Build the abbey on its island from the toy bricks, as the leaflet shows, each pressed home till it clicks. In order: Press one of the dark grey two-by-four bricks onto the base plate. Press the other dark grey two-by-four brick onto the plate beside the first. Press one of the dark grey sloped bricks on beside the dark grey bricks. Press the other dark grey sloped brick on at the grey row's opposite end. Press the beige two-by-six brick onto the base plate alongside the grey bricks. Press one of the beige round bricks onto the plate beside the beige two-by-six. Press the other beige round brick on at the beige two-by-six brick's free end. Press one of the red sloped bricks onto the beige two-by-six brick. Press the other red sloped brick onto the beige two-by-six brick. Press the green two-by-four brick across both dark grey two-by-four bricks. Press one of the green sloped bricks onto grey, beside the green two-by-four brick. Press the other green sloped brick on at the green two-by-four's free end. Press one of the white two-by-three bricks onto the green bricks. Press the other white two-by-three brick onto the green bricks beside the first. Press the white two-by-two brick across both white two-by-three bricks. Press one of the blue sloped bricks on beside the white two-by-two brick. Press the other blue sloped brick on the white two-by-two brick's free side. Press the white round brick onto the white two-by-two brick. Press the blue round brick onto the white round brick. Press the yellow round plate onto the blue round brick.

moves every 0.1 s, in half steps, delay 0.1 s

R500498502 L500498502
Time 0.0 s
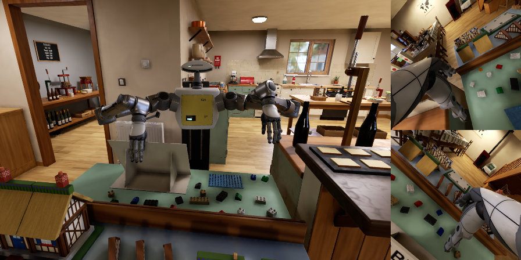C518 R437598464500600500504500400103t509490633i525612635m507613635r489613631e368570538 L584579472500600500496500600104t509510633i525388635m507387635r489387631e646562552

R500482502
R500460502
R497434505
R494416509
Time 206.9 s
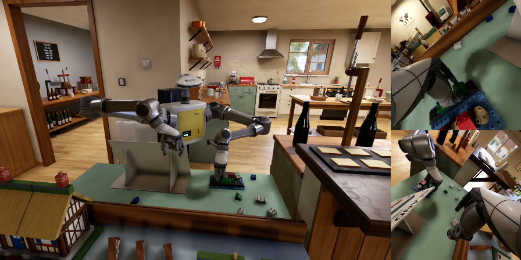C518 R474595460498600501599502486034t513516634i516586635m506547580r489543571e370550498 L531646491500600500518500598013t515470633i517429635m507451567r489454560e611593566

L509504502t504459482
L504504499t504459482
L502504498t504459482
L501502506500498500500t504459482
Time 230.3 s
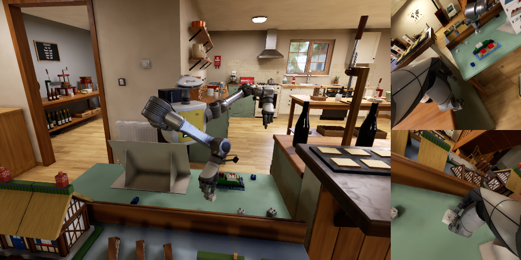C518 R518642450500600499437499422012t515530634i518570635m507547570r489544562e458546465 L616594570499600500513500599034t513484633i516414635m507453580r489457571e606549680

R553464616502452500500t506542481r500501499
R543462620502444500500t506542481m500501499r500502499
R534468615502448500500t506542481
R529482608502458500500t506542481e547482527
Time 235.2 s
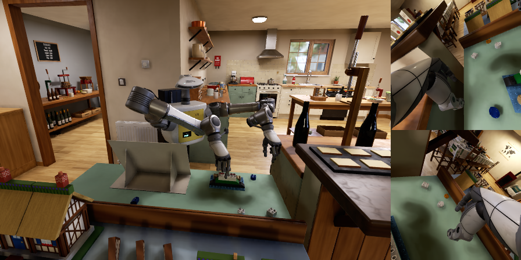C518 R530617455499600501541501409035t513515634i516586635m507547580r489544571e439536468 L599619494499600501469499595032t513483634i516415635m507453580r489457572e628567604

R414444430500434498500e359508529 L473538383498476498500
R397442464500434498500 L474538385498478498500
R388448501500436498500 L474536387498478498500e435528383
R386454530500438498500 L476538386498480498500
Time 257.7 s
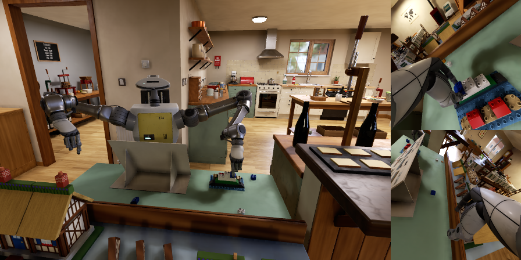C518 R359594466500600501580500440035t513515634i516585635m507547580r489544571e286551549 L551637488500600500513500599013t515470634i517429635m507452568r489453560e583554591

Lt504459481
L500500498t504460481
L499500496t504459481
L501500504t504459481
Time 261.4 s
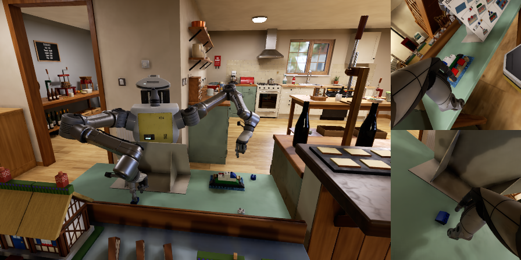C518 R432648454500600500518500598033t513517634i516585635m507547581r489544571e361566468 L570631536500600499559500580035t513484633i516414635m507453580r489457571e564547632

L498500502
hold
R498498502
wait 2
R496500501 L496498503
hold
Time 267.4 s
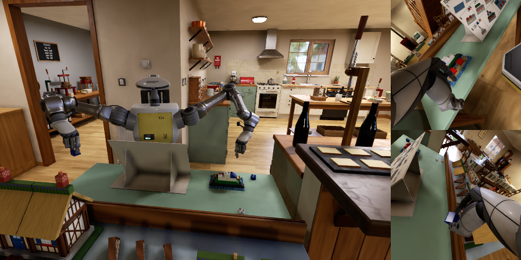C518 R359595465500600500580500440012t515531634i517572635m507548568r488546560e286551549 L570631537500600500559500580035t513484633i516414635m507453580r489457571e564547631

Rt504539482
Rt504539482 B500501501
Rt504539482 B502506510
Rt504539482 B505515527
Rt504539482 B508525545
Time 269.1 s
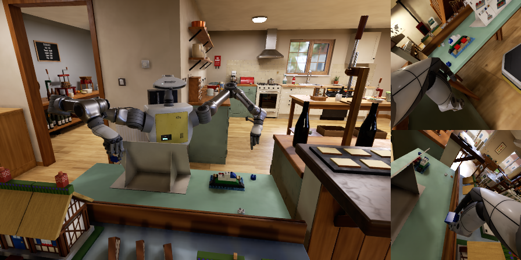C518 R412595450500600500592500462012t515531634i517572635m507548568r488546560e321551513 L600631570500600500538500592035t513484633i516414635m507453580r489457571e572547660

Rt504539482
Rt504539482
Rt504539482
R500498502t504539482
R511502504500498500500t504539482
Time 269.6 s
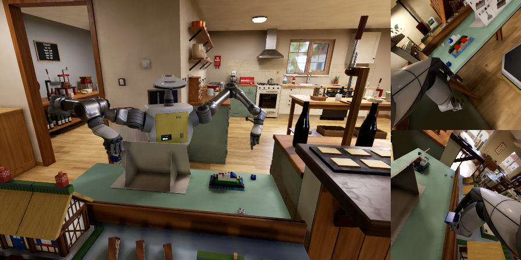C518 R412595450500600500592500462012t515531633i517572635m507548568r488546560e321551513 L600631570500600500538500592035t513484633i516414635m507453580r489457571e572547660

R526504505500494500500t504539482
R551510508500486498500t504539482
R573514509500480498500t504539482
R599520512500470500500t504539482
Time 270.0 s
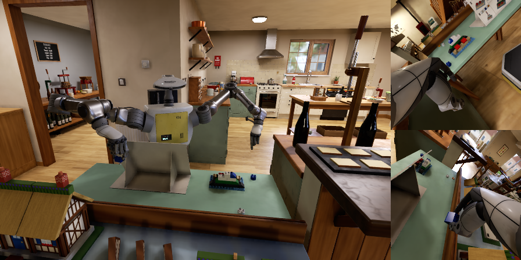C518 R418596450500600500594500466012t515531633i517572635m507548568r488546560e324549510 L600631570500600500538500592035t513484633i516414635m507453580r489457571e572547660

R615522515500462500500t504539482
R624526515500454498500t504539482e591452409
R624526517500448498500t504539482
R625526521500444498500t504539482
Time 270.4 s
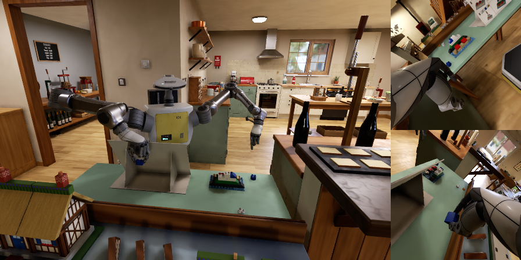C518 R441601452499600500600501492012t515531633i517572635m507548568r488546560e339539492 L600631570500600500538500592035t513484633i516414635m507453580r489457571e572547660

R624526525500442498500t504539482
R623526531500440498500t504539482e629506414
R620526536500438498500t504539482e635516423
R619526542500438498500t504539482e639528430
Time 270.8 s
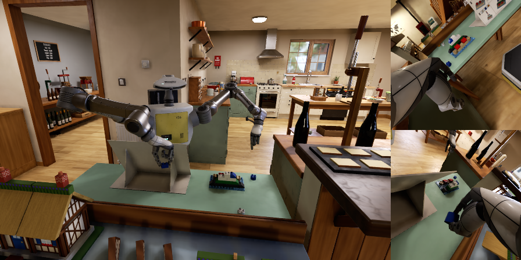C518 R468607457499600500594501534012t515531633i517572635m507548568r488546560e365537472 L600631570500600500538500592035t513484633i516414635m507453580r489457571e571547661

R616528547502438498500t504539482e641538440
R611528554502440498500t504539482e645540453
R610528559500440498500t504539482e646544467
R607526563500444498500t504539482e647546481
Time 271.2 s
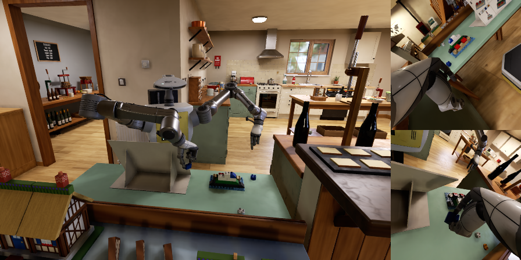C518 R493613467499600500569500572012t515531633i517572635m507548568r488546560e395543459 L600631570500600500538500592035t513484633i516414635m507453580r489457571e571546661

R606528566500448498500t504539482e648546496
R604530568500452498500t504539482e647544510
R600534567500456498500t504539482e643546521
R590540561500464498500t504539482e627546529
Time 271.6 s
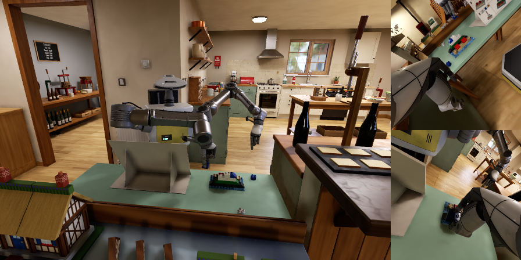C518 R517619480500600500535500593012t515531633i517572635m507548568r488546560e426552458 L600631570500600500538500592035t513484633i516414635m507453580r489457571e571547661

R576544551500472498500t504539482e611546532
R550550534500484498500t504539482e572542524
R524552517t504539482
R505542505t504539482
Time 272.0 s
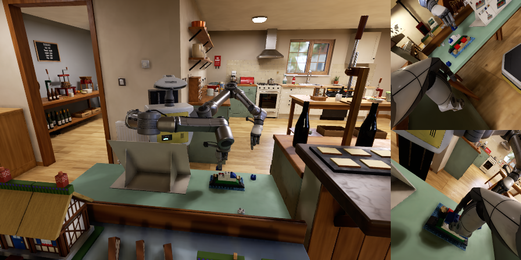C518 R533629490499600501515500599012t515531633i517572635m507548568r488546560e449562463 L600631570500600500538500592035t513484633i516414635m507453580r489457571e571547661

R498526502t504539482
R496512503t504539482
R498502500498500500500t504539482
Rt504539482
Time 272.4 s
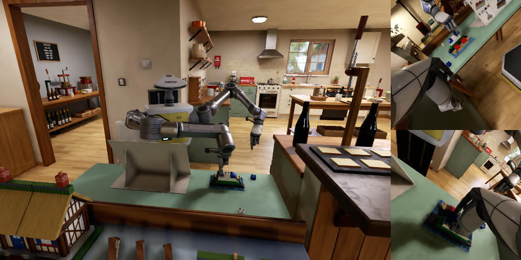C518 R534636491500600501515499599012t515531633i517572635m507548568r488546560e450566463 L600631570500600500538500592035t513484633i516414635m507453580r489457571e571547661

Rt504539482
R498500500t504539482
R502502502500502498500t504539482
R509506502t504539482
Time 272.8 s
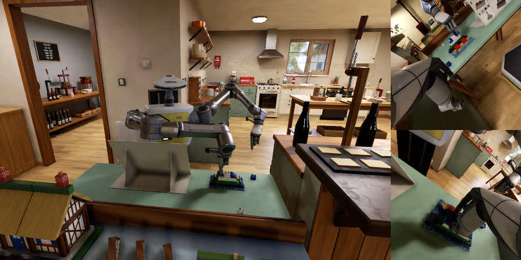C518 R535636491500600500515500599012t515531633i517572635m507548568r488546560e450566463 L600631570500600500538500592035t513484633i516414635m507453580r489457571e571547661

R507506503t504539482
R503504504t504539482
R500502498t504539482
R496500493t504539482
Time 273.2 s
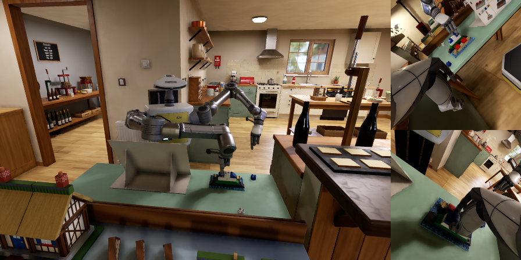C518 R536637491500600500515500599012t515531633i517572635m507548568r488546560e452567464 L600631570500600500538500592035t513484633i516414635m507453580r489457571e571547661

R498500498t504539482
R497500507t504539482
R497500505t504539482
R497502496t504539482
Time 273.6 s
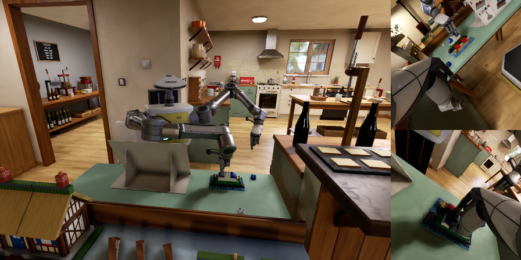C518 R536638491500600500516500599012t515531633i517572635m507548568r488546560e452567464 L600631570500600500538500592035t513484633i516414635m507453580r489457571e571547661

R497508496t504539482
R496514501t504539483e502506502
R496518501500502500500t504539482e504506501
R496520501t504539482e504510501
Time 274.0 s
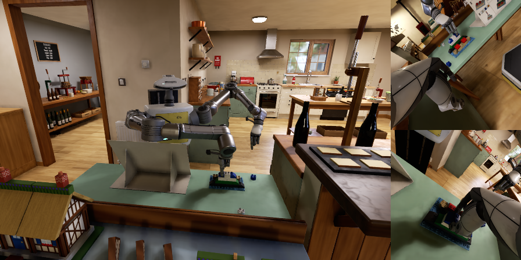C518 R536638491501600500516500599012t515531633i517572635m507548568r488546560e452568464 L600631570500600500538500592035t513484633i516414635m507453580r489457571e571547661

R496518501t503539482e504512501
Rt505540481i506460481
Rt505541481
Rt505540481
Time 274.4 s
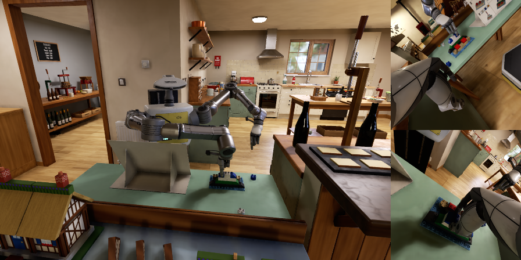C518 R536639491501600500516500599012t515531633i517571634m507548568r488546560e452568464 L600631570500600500538500592035t513484633i516414635m507453580r489457571e571547661

R496516501t503531488i504469488
R496510501t501511497i501489497
R496504501t500499500i499500500
R496500501i499500500
R496494501i500501500
R496488503t500499500
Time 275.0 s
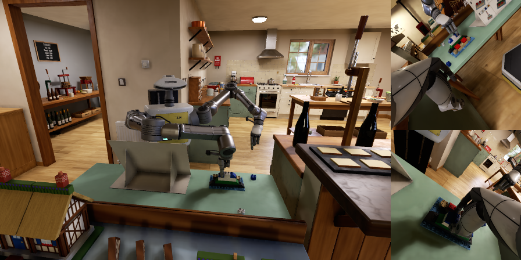C518 R536639491500600500516500599016t515529633i517574635m507548568r488546560e451568464 L600631570500600500538500592035t513484633i516414635m507453580r489457571e571547661

R496482501t500498500i500502500
R496470499t499494500i500505500m500499504r500499503
R494460491t499494500i499506500m500499506r500499506e498478502
R491470477m500500506
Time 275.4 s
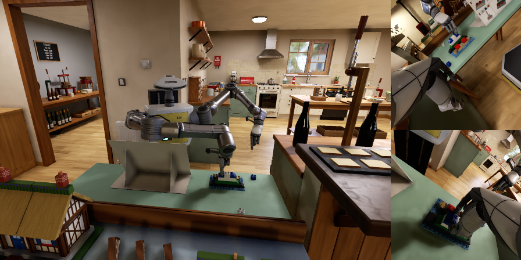C518 R536635491500600500516500599019t515526633i518576635m507548569r488546561e451566464 L600631570500600500538500592035t513484633i516414635m507453580r489457571e571547661

R487488468t500499500i499501500m500500507r501499506
R488508474t500500501i499499501m500500506r501499505
R493520485m500499505r501498504
R496532491i500499500r500499503
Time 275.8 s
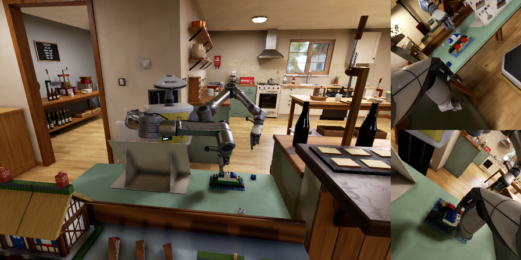C518 R534632485500600500516500599025t514522634i516580635m507547577r489544569e449565463 L600631570500600500538500592035t513484633i516414635m507453580r489457571e571547661

R496536493
R496540493e506524501
R496548493e511522502
R498548492e509520502
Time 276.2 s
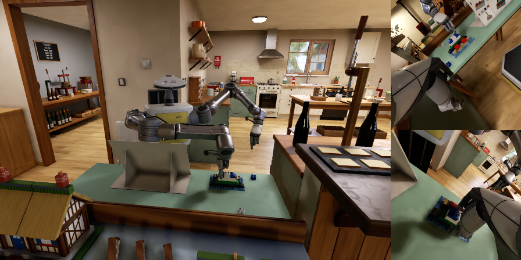C518 R534635484502600502516498599024t514522634i516580634m507547580r489543571e449568462 L599631571500600500538500592035t513484633i516414635m507453580r489457571e571547661

R502502498500500500500t500499499i501500502e502498502
Rt500499500i501499503e502496502
Ri501499502
Rt500499500i500500501
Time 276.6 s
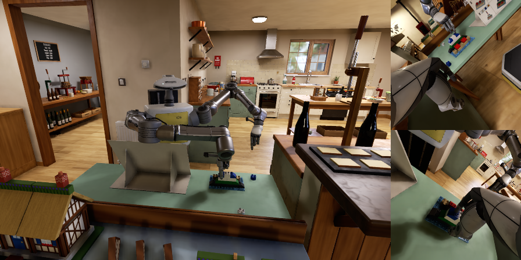C518 R534635484502600506516494599025t514522634i517580635m507547580r489543571e448569462 L600632570500600500538500592035t513484633i516414635m507453580r489457571e572547660

hold
Ri500501500 Lt500500501
Lt499504501i501495501m499500507
Lt498512502i504485502m498492529
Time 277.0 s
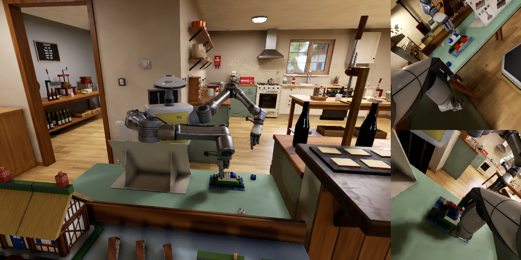C518 R534635484502600504516496599025t514521634i517579636m507547580r489543571e448569462 L600631570500600500538500592035t513484634i516414635m507453580r489457571e571547661

Ri499501500 Lt497520500i505481501m498464549
Lt497521498i506483499m500448545
Ri499502500 Li506488498m502452525
Lm502469504
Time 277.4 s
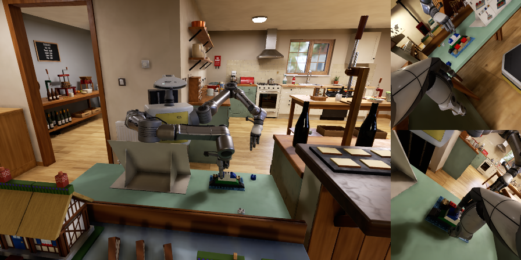C518 R534635484502600504516496599026t514521634i516580636m507547580r489543571e448569462 L600631570500600500538500592079t510503635i522395637m505422630r489457571e571546661

Ri500502500 Lm501482500
hold
Ri500502500 Lt500499501m500501501
R498498500495500503500t499497500i500506500 L495498495t501493501i500502500m500509500
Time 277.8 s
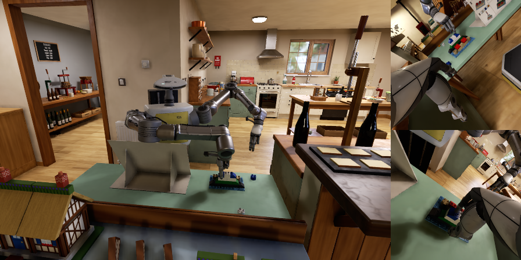C518 R534635484502600504516496599026t514521634i516580635m507547580r489543571e448569462 L600631570500600500538500592104t509510633i526389635m507388635r489457571e571546661

R496486503489502504500t499495500i500508500 L492500483t502490501i500506500m500511500
R484468499489506504500i500508500 L486500464498502500500t502490501i500508500m500511500
R461454492495514503500i500506500 L478500443498504498500t501494500i500506499m500510500
R431448482498524500500i500500501e419448476 L467502421500506498500i500507499m500511500
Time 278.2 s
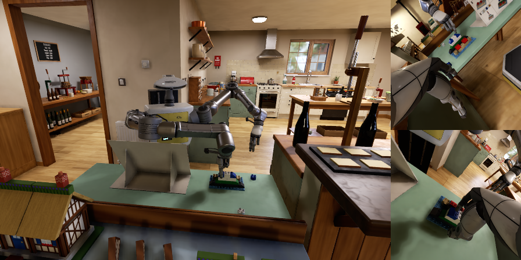C518 R533633484499600498518502598033t513517634i516587635m507547580r489543571e448564462 L599632566500600500539500592087t510501635i525396636m507399636r489457571e574546659

R406452473500532500500i500497500e386444473 L461504400500510500500t500498498i500508500m500511500
R391454468500540500500e366444477 L456504389500512500500t501495500i500510500m500505500
R385460469502546500500e356446487 L458504386498512500500t501491500i500510500m500505500
R383464469502550500500e351444502 L458504386498512498500t502490500i500509500
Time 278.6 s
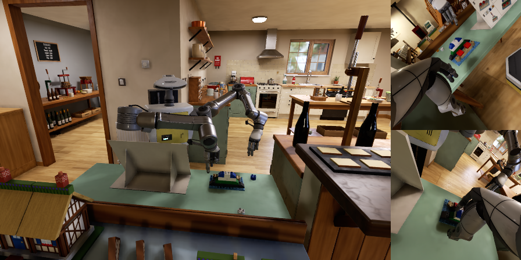C518 R515623478499600497540503592034t513516634i516586635m507547580r489543571e424553457 L591633546500600501545499589071t511496634i525406636m507412636r489457571e586547645

R381466468500554500500 L457504384498512498500t502490500i500504500
R381466468500558502500 L457504382498514498500t500499500m500502500
R381468468502560502500e356456542 L457504382498514500500t500490499i500506499m500507498r500500498
R381468468502560500500e361458558 L459506382498516500500t500499500i500502500m500501500r500499500
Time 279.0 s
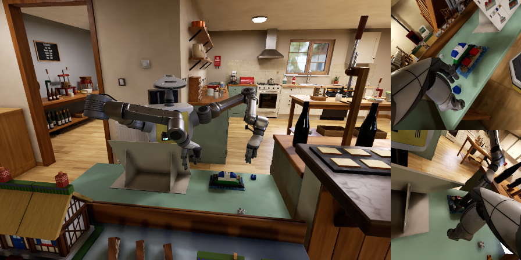C518 R491615472498600498572503569034t513516634i516586635m507547580r489543571e392541461 L582634522500600501553500585055t513486634i525414636m507415636r489457571e600553624

R381468468500560500500e365466567 L459504382498516498500t500497500i500502500m500500499r500500501
R381468468500560502500e370478574 L457504384498514498500t500501500i500498500m500496500r500500501
R383468467500560502500e376490581 L457504384498514498500m500498500
R383468467500558502500e385508583 L459506382498516498500e505530368
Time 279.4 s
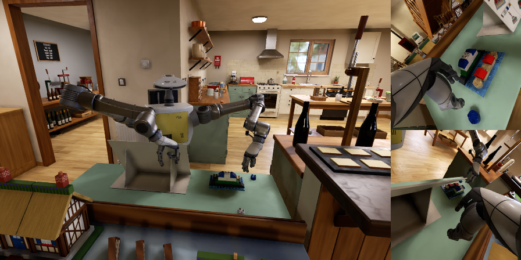C518 R466609465498600500595502531034t513516634i516586635m507547580r489543571e362534475 L573635497500600501562500578050t513483634i525417635m507417635r489457572e608561598

R383468467500556502500e391522584 L461504381498516498500e493528369
R380468466500552502500e401534582 L461504381498514498500e483528371
R383468467498548502500 L459506384498512498500e476530374
R389470468498542502500 L460508386498512498500e466530376
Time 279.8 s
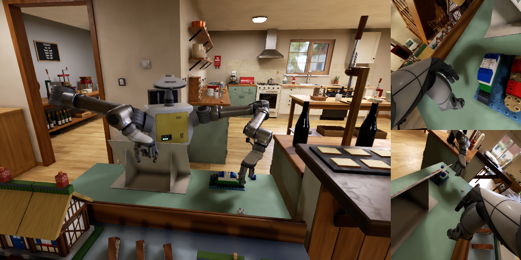C518 R441602458499600501599501490034t513516634i516586635m507547580r489543571e338538495 L565637472500600500571500571051t513483634i525416635m507415635r489457571e607567570

R400472472499534504500 L462510385498512498500e456530378
R415476475501524504500 L465514391498510498500
R432480479500516502500 L467518403498506500500
R450484486498510502500 L476526423498504498500
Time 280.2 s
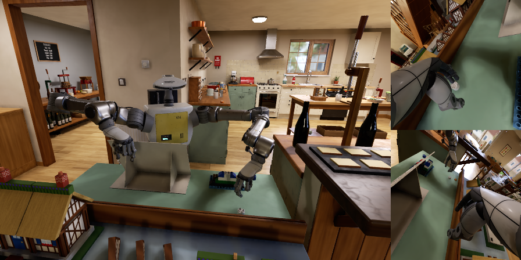C518 R420597452499600502593502464034t513516634i516586635m507547580r489543571e324548509 L556639448500600500577500564051t513483634i525416635m507415635r489457571e598574545

R468490492 L485532446498504498500
R483492497 L493530469
L500526490
L502516502
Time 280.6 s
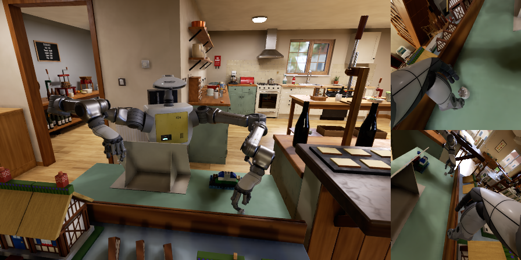C518 R412595450499600501592502460034t513516634i516586635m507547580r489543571e321551513 L551646435500600500578500562051t513483634i525416635m507415635r489457571e590580533

L503506504
hold
L500498502
hold
hold
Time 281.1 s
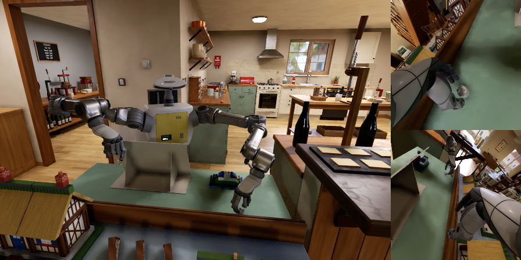C518 R412595450498600501592502460034t513516634i516586635m507547580r489543571e321551513 L551648435500600500578500562051t513483634i525416635m507415635r489457571e590582533

hold
R505498503 L503498504
hold
L503498504
hold
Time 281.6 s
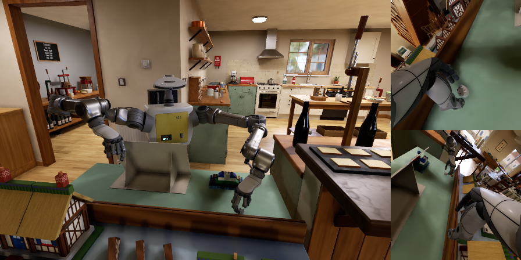C518 R412595450498600501592502460034t513516634i516586635m507547580r489543571e322551513 L552648435500600500578500562051t513483634i525416635m507415635r489457571e590582533

hold
L498506502502504500500t500498500i500502500m500502500
L496516501502506500500t501495500i500505500m500505500
L496524501500506500500t501492500i500508500m500508500
L498526502t502490500i500510500m500510500
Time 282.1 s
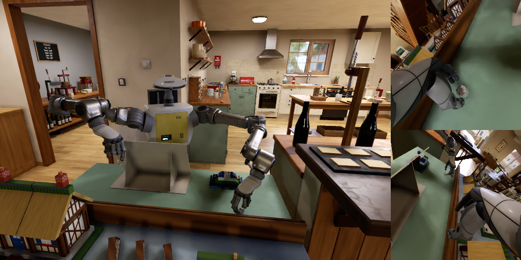C518 R412595450498600501592502460034t513516634i516586635m507547580r489543571e322551513 L551650435500600500580500560048t513481634i525418635m507417635r489457571e589583532

L501520504t502490500i500511500m500511500e494508493
L500510502t500498500i500501500m500501500
L500502502t501485496i499507498m500507497r500500498
Lt503469489i498514495m499513494r500500497
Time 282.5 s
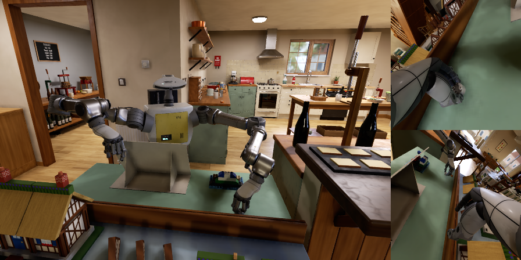C518 R412595450498600501592502460034t513516634i516586635m507547580r489543571e322551513 L551654435500600500581500559028t515472634i525428635m507428635r489457571e589584531

Lt505460482i498521493m499519492r500500497
L500498502t504463483r500500497
Lt504462483i497523493m500520492r500500497
Lt504464484i496522493m500519492r500500497
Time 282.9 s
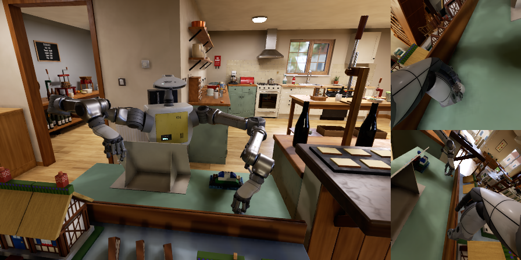C518 R412595450498600501592502460034t513516634i516586635m507547580r489543571e322551513 L551654435500600500580500559023t516467633i526428635m506429634r489456568e589585531

Lt503467486i496520493m499518493r500500497
Lt503470488i497517494m499515494r500499497
L500498502t502476492i498514496m499512496r500499497
L501488504500502500500t501478493i499512497m500510497r500499497
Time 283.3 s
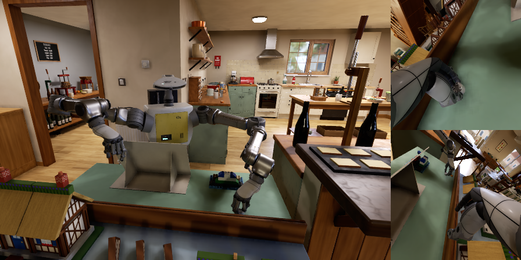C518 R412595450498600501592502460034t513516634i516586635m507547580r489543571e322551513 L551654435500600500581500559023t516468633i525429635m506429634r489456564e589585531

L500476508500506500500t501480494r500499498
L497458525500514500500t501481494i499511497m500509497
L493446546500524500500t501482495r500498499
L493438573500540500500t501482495i498510497m500508497
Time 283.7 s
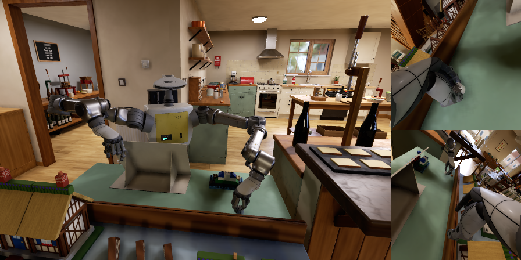C518 R412595450498600501592502460034t513516634i516586635m507547580r489543571e322551513 L551650437500600500583500555024t515469634i526429635m506429635r489455561e590583532

L489436594500554502500t501482495e524472536
L488438607500566502500t501481494
L487442613502572500500t501481494
L485448615502572500500t501480494m500509497
